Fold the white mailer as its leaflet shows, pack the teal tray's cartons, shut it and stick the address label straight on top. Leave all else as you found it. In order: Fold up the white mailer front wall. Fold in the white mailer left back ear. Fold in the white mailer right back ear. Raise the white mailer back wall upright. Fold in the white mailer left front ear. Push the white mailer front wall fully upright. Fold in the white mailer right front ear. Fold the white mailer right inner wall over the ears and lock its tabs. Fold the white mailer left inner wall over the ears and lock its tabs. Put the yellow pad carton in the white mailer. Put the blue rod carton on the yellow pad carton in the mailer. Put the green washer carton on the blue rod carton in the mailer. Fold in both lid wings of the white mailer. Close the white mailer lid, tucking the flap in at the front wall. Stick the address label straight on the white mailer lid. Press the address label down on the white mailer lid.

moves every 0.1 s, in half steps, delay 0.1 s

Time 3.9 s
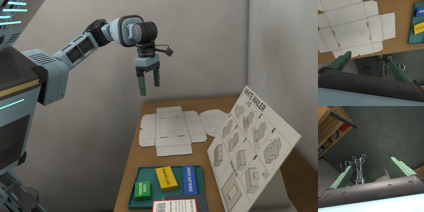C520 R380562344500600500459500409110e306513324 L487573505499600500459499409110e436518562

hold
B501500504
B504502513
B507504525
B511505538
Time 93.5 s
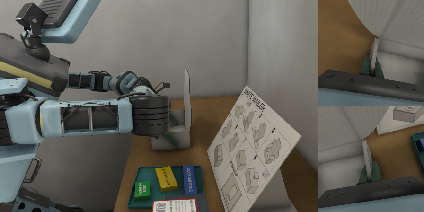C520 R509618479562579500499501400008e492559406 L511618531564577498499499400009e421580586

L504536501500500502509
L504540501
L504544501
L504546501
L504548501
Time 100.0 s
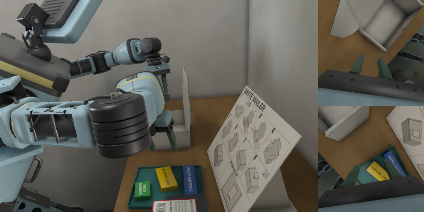C520 R497604445521597515591486461070e481545361 L496589545509597478408500461040e423557590

R497506462486466510500
R495504462486468510500
R495504464488468509500e489496482
R497508470488466511500e496496491
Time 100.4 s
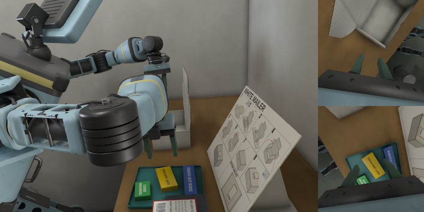C520 R496606437511599509599490487070e478545356 L496589546506597478406498465040e424556589

R499514478488466511500e502500501
R499520488488468509500
R499518496488470509500
R498512499493480506500
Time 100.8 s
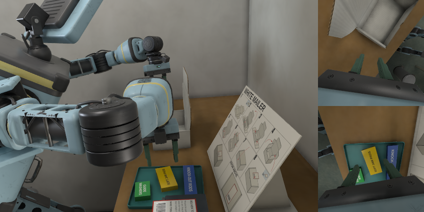C520 R496608433503600503599496510070e478545356 L496589546506597478406498465040e424556589

hold
hold
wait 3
L498500500
R498498499
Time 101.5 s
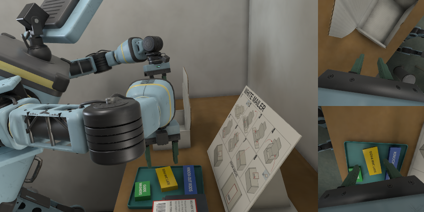C520 R496610433501600500598499519070e479546358 L496589546506597478406498465040e424556589

L498500500
hold
hold
hold
R506524500500502500497
